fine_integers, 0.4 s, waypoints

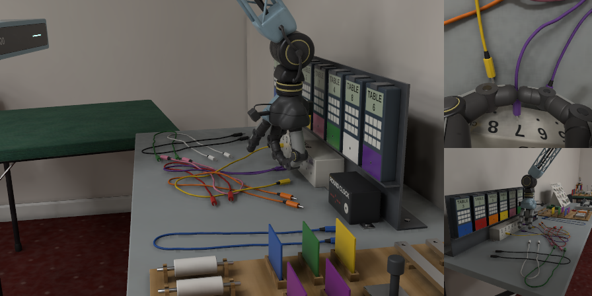R 796 2 34, -4 9 -99, -44 89 10, 0, tips 0 -13 157, 30 118 163, 0 9 160, -30 120 161. Base. Camera 705 -1193 411, -5 96 -27, 100 4 -3
79639,200,3357,7022,-30359,-1588,0,0,-1313,15750,3034,11768,16260,0,877,15997,-3034,12024,16100,0,0,0

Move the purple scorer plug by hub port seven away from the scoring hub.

79564,99,4142,6998,-30256,-1981,0,0,-699,15451,3034,11468,16460,0,-71,15481,-3034,11303,16639,4,0,1
